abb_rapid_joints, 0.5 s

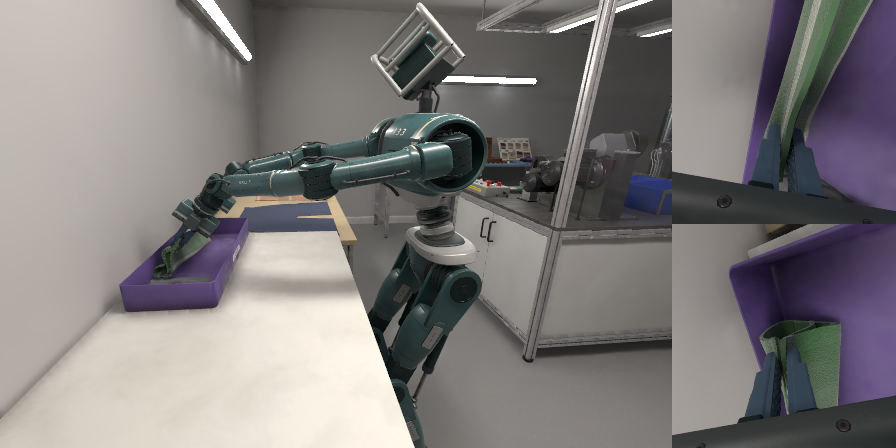R joints 79 22 -89 52 61 -50 131, 735 -196 942, 62 0 -79, -79 1 -62, 8. L joints 80 0 -89 35 56 -52 -45, 741 56 944, 63 0 -78, -78 2 -63, 8. Torso joints 430. Base. Camera 413 964 1276, -13 -95 -30, -99 13 1
T_ROB_R: MoveAbsJ [79.5,22.2,-89.2,51.8,60.7,-49.6,130.9], vmax, fine, tool0;
T_ROB_R: g_MoveTo 7.7;
T_ROB_L: MoveAbsJ [79.5,0.4,-88.9,35.1,55.7,-51.6,-44.6], vmax, fine, tool0;
T_ROB_L: g_MoveTo 8.4;
Set_torso [429.9];
Set_base [0.0,0.0,0.0];

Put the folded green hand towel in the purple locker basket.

T_ROB_R: MoveAbsJ [78.1,24.3,-89.8,55.5,68.5,-59.1,127.8], vmax, fine, tool0;
T_ROB_R: g_MoveTo 4.3;
T_ROB_L: MoveAbsJ [77.1,3.4,-86.6,41.1,61.7,-62.5,-46.8], vmax, fine, tool0;
T_ROB_L: g_MoveTo 4.5;
Set_torso [432.0];
Set_base [0.0,0.2,0.0];
